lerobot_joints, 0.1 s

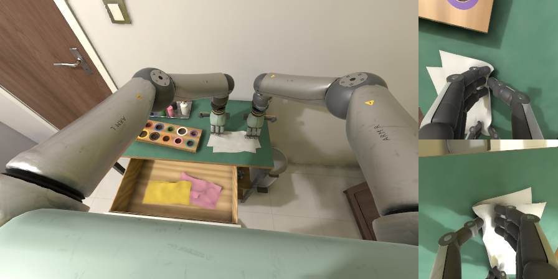R joints 88 12 -125 56 -59 19 -42, 638 -168 818, -4 0 -100, -100 -1 4, 18, tips 0 -17 143, 23 20 146, 0 18 146, -23 19 146. L joints 86 -8 -127 44 -60 22 -31, 634 7 825, 0 -1 -100, 100 -1 0, 0, tips 0 7 144, 23 -6 145, 0 -11 147, -23 -5 145. Torso joints 777. Base. Head 5 56. Camera 128 5 1492, 55 5 -83, 9 -100 0
{"right_j1.pos": 87.8, "right_j2.pos": 11.9, "right_j3.pos": -125.5, "right_j4.pos": 55.6, "right_j5.pos": -59.5, "right_j6.pos": 18.9, "right_j7.pos": -41.7, "right_grip.pos": 14, "right_thumb_x.pos": 0.0, "right_thumb_y.pos": -17.5, "right_thumb_z.pos": 143.2, "right_index_x.pos": 23.0, "right_index_y.pos": 19.5, "right_index_z.pos": 145.9, "right_middle_x.pos": 0.0, "right_middle_y.pos": 18.4, "right_middle_z.pos": 145.8, "right_ring_x.pos": -23.0, "right_ring_y.pos": 18.6, "right_ring_z.pos": 145.7, "left_j1.pos": 86.1, "left_j2.pos": -7.8, "left_j3.pos": -126.7, "left_j4.pos": 44.3, "left_j5.pos": -59.6, "left_j6.pos": 21.8, "left_j7.pos": -30.9, "left_grip.pos": 0, "left_thumb_x.pos": 0.0, "left_thumb_y.pos": 6.8, "left_thumb_z.pos": 143.6, "left_index_x.pos": 23.0, "left_index_y.pos": -5.5, "left_index_z.pos": 144.8, "left_middle_x.pos": 0.0, "left_middle_y.pos": -11.1, "left_middle_z.pos": 147.2, "left_ring_x.pos": -23.0, "left_ring_y.pos": -5.1, "left_ring_z.pos": 145.5, "t1.pos": 777.5, "forward.pos": 0.0, "left.pos": 0.0, "turn_left.pos": 0.0, "pan.pos": 5.1, "tilt.pos": 56.0}

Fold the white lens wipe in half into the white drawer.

{"right_j1.pos": 87.6, "right_j2.pos": 11.5, "right_j3.pos": -125.6, "right_j4.pos": 54.7, "right_j5.pos": -59.5, "right_j6.pos": 19.3, "right_j7.pos": -42.0, "right_grip.pos": 10, "right_thumb_x.pos": 0.0, "right_thumb_y.pos": -15.3, "right_thumb_z.pos": 143.1, "right_index_x.pos": 23.0, "right_index_y.pos": 17.4, "right_index_z.pos": 145.8, "right_middle_x.pos": 0.0, "right_middle_y.pos": 15.4, "right_middle_z.pos": 145.8, "right_ring_x.pos": -23.0, "right_ring_y.pos": 15.8, "right_ring_z.pos": 145.8, "left_j1.pos": 86.0, "left_j2.pos": -7.8, "left_j3.pos": -126.7, "left_j4.pos": 44.2, "left_j5.pos": -59.5, "left_j6.pos": 21.9, "left_j7.pos": -30.9, "left_grip.pos": 0, "left_thumb_x.pos": 0.0, "left_thumb_y.pos": 2.1, "left_thumb_z.pos": 141.6, "left_index_x.pos": 23.0, "left_index_y.pos": -6.0, "left_index_z.pos": 144.6, "left_middle_x.pos": 0.0, "left_middle_y.pos": -5.0, "left_middle_z.pos": 145.1, "left_ring_x.pos": -23.0, "left_ring_y.pos": -5.0, "left_ring_z.pos": 145.0, "t1.pos": 777.4, "forward.pos": 0.0, "left.pos": 0.1, "turn_left.pos": 0.0, "pan.pos": 5.0, "tilt.pos": 56.0}
